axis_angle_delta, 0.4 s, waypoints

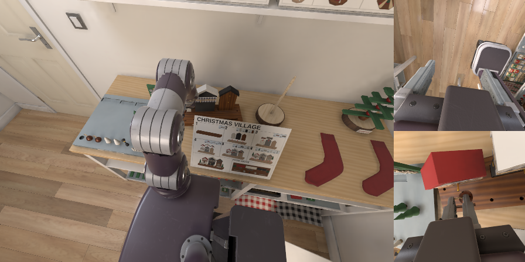R 131 -624 133, 29 -34 -89, -96 -17 -24, 17. L 300 454 208, 0 0 -100, 0 -100 0, 94. Base. Head -80 59. Camera -48 -67 831, 9 -51 -86, -98 -17 0

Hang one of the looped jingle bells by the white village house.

right position: 0.0 -0.2 -0.1; rotation: 0.92 -0.10 0.37 0.3; gripper: 1.4
left position: 0.0 0.0 0.0
base: 0.0 0.0 0.0
